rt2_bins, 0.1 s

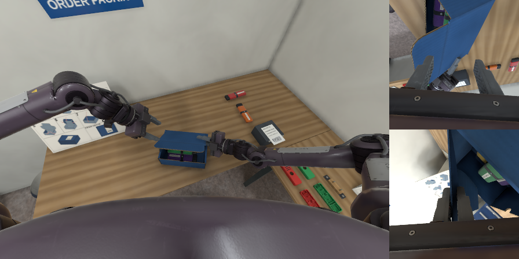R 460 -23 139, 44 84 -32, -64 4 -77, 8. L 424 151 275, 13 -49 -86, 99 3 14, 59. Base. Head 0 57. Camera 123 1 756, 54 0 -84, 0 -100 0

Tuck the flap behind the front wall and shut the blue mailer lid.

0 128 128 128 128 128 128 240 128 111 127 136 135 124 117 128 128 128 128 128
